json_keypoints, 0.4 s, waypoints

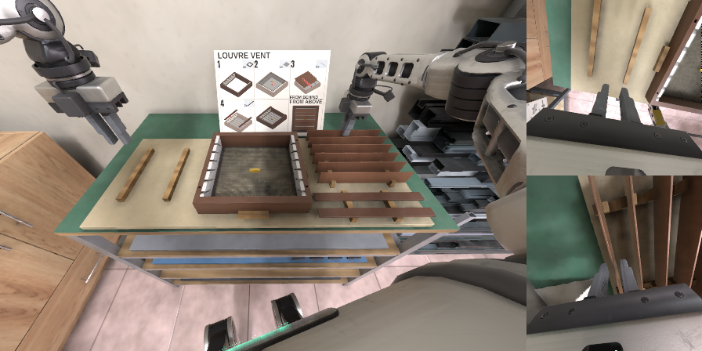R 552 -470 70, 0 0 -100, -96 28 0, 22. L 522 194 199, 0 0 -100, -29 -96 0, 20. Base. Head -17 49. Camera 115 -23 441, 63 -19 -75, -29 -96 0
{"right": {"points": [551.6, -469.7, 189.6, 572.1, -476.2, 69.7, 531.7, -464.3, 69.6]}, "left": {"points": [522.4, 194.4, 319.4, 516.6, 174.9, 199.5, 528.2, 213.4, 199.4]}, "base": [0.0, 0.0, 0.000], "head": [-0.299, 0.849]}

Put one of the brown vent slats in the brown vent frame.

{"right": {"points": [551.7, -469.8, 187.1, 561.7, -473.1, 67.1, 542.5, -467.4, 67.0]}, "left": {"points": [522.4, 194.3, 319.9, 516.6, 174.8, 200.0, 528.2, 213.3, 199.9]}}
